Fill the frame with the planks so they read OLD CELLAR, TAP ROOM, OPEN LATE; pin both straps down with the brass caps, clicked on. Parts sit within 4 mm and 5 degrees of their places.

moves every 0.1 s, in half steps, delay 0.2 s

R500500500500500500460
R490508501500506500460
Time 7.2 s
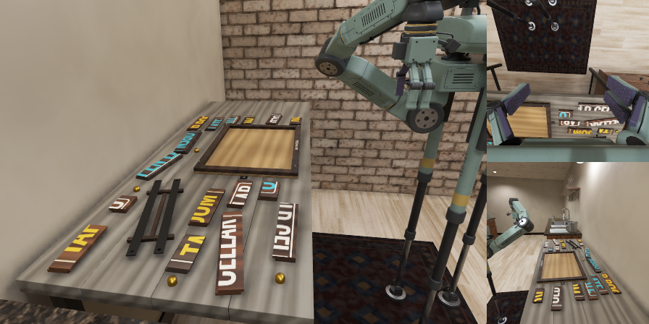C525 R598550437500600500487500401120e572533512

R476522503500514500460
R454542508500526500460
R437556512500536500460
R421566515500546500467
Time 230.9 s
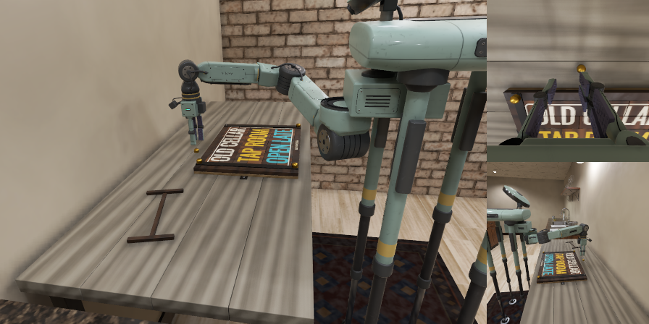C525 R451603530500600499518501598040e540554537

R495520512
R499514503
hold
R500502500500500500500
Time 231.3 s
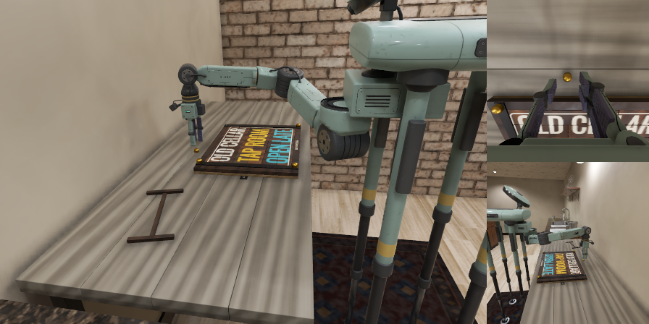C525 R450607534500600500518500598040e540556538

hold
hold
hold
R499522498
R499542498
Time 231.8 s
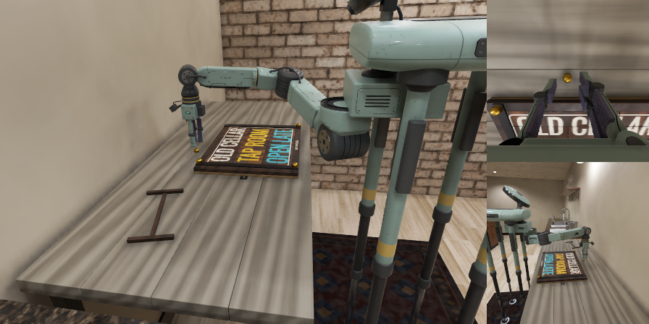C525 R450607534500600500518500598040e540556538

R500544500
R502530499
R502512499
R500504500
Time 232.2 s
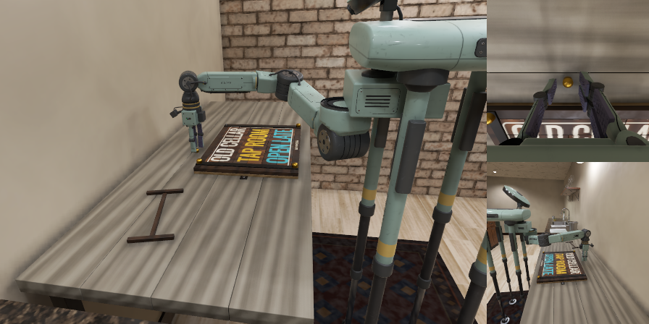C525 R450613534500600500518500598040e540559539

hold
R500500500500500500474
hold
hold
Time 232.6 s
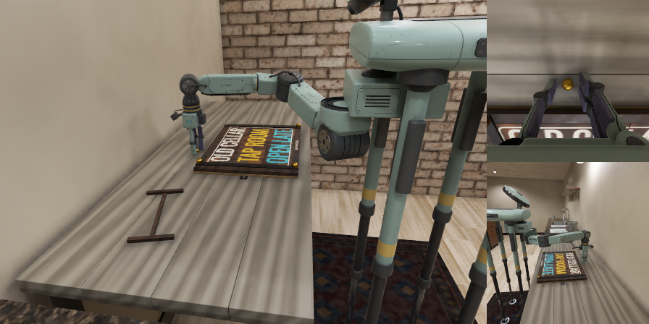C525 R450615534500600500518500598040e540560539

hold
hold
hold
hold
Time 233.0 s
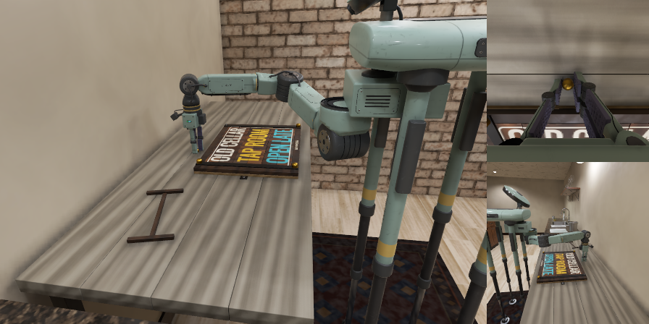C525 R450615534500600500518500598018e540560539

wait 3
R500478500
R501454502
R507440517
R516444537
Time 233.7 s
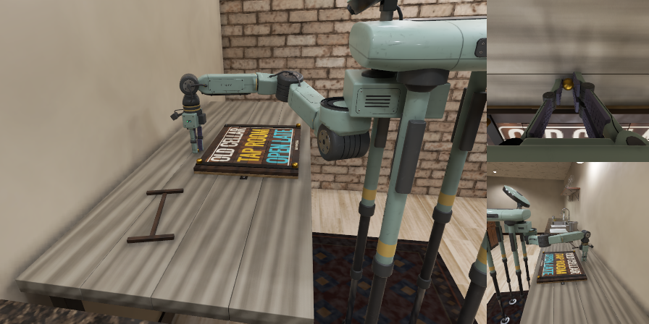C525 R450612534500600500518500598018e540558538

R528458562
R537472583
R546488597
R548496604
